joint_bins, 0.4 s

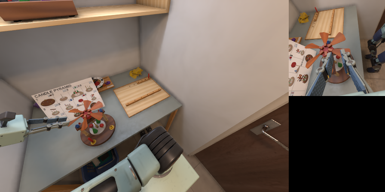R joints -95 82 -96 72 36 101 89, 393 319 346, 19 -72 -67, -97 -25 -1, 24. Torso joints 434. Base. Camera -14 93 788, 57 -35 -74, -53 -85 0

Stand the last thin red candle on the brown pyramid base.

129 123 123 175 120 82 87 44 128 128 128 128
